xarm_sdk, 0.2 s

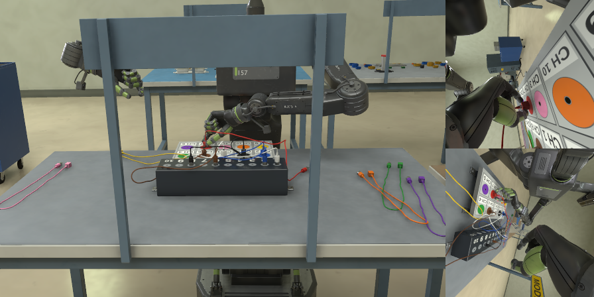R 396 -369 271, 65 57 -51, -65 76 1, 13, tips 15 27 124, 15 66 125, 6 43 74, -10 40 66, -22 39 59. L 225 -173 72, 31 -71 -63, 90 44 -4, 9, tips 16 -30 124, 16 -62 125, 7 -45 63, -10 -43 55, -22 -42 50. Base. Camera 1724 -40 530, -95 -5 -31, -5 100 -2
right.set_servo_cartesian([396.5, -368.6, 270.5, 178.5, 59.5, -140.7])
right.set_gripper_position(114)
right.move_thumb(15.1, 27.1, 124.4)
right.move_index(15.3, 66.5, 125.1)
right.move_middle(6.5, 43.5, 74.4)
right.move_ring(-9.6, 39.9, 66.5)
right.move_little(-21.7, 39.1, 59.2)
left.set_servo_cartesian([224.7, -172.9, 71.9, -176.3, 50.5, 118.8])
left.set_gripper_position(76)
left.move_thumb(16.0, -29.6, 124.3)
left.move_index(15.7, -61.7, 124.8)
left.move_middle(6.8, -44.7, 62.7)
left.move_ring(-9.8, -42.9, 55.5)
left.move_little(-21.9, -41.6, 50.5)
base.move(0.0, 0.0, 0.0)

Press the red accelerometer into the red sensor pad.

right.set_servo_cartesian([396.4, -368.3, 270.7, 178.6, 59.6, -140.6])
right.set_gripper_position(113)
right.move_thumb(15.1, 27.4, 124.3)
right.move_index(15.1, 66.1, 125.1)
right.move_middle(6.3, 43.7, 73.9)
right.move_ring(-9.5, 39.9, 66.5)
right.move_little(-21.5, 39.1, 59.3)
left.set_servo_cartesian([224.8, -172.9, 78.8, -178.7, 50.5, 116.9])
left.set_gripper_position(97)
left.move_thumb(16.0, -28.0, 124.4)
left.move_index(15.7, -63.7, 124.8)
left.move_middle(6.8, -44.7, 64.7)
left.move_ring(-9.8, -41.9, 57.5)
left.move_little(-21.5, -41.3, 50.7)
